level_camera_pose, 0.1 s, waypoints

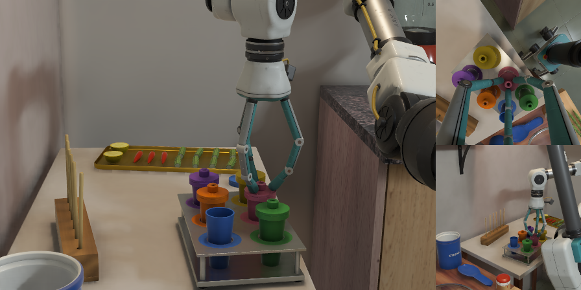R 74 385 1109, 0 100 0, 45 0 -89, 25, tips 0 -19 199, 17 9 199, -16 9 199. Camera 1301, 0 28 96, 100 -1 0
R519596527500600500545500411025t500500500i500500500m500500500

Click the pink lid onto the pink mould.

R519596527501600500545500411028t500499501i501500500m498502501
